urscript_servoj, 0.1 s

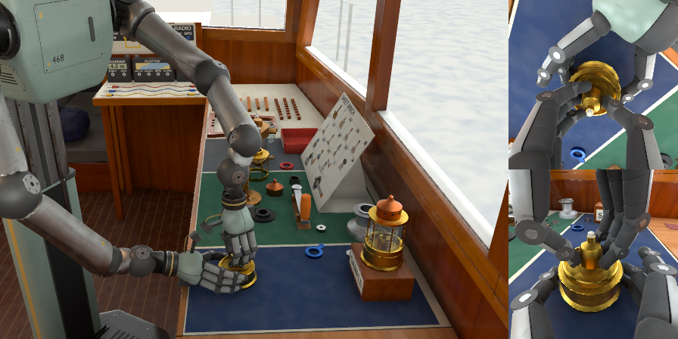R joints 40 22 -115 64 46 -6 151, 574 -5 32, 75 61 -26, 65 -75 10, 88, tips 0 -57 145, 23 74 147, 0 48 147, -23 47 147. L joints 61 5 -81 52 -70 -26 100, 578 7 64, 6 -6 -100, -87 48 -8, 25, tips 0 20 145, 23 -12 145, 0 -23 147, -23 -13 145. Torso joints 913. Base. Camera 1066 -861 810, -40 80 -45, 89 45 0
servoj([0.6995, 0.3897, -2.0018, 1.1087, 0.8006, -0.0982, 2.6391]) # right
rq_move(78) # right
set_thumb([0.000, -0.057, 0.145]) # right
set_index([0.023, 0.074, 0.147]) # right
set_middle([0.000, 0.048, 0.147]) # right
set_ring([-0.023, 0.047, 0.147]) # right
servoj([1.0619, 0.0856, -1.4106, 0.9152, -1.2297, -0.4564, 1.7507]) # left
rq_move(204) # left
set_thumb([0.000, 0.020, 0.145]) # left
set_index([0.023, -0.012, 0.145]) # left
set_middle([0.000, -0.023, 0.147]) # left
set_ring([-0.023, -0.013, 0.145]) # left
set_torso([0.913])
set_base([0.000, 0.000, 0.0000])

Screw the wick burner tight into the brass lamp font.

servoj([0.6986, 0.3897, -1.9998, 1.1051, 0.7989, -0.0944, 2.6470]) # right
rq_move(108) # right
set_thumb([0.000, -0.035, 0.145]) # right
set_index([0.023, 0.073, 0.147]) # right
set_middle([0.000, 0.033, 0.146]) # right
set_ring([-0.023, 0.032, 0.146]) # right
servoj([1.0725, 0.0840, -1.4327, 0.9069, -1.2223, -0.4265, 1.6543]) # left
rq_move(234) # left
set_thumb([0.000, 0.013, 0.143]) # left
set_middle([0.000, -0.008, 0.142]) # left
set_base([0.000, 0.000, -0.0002])
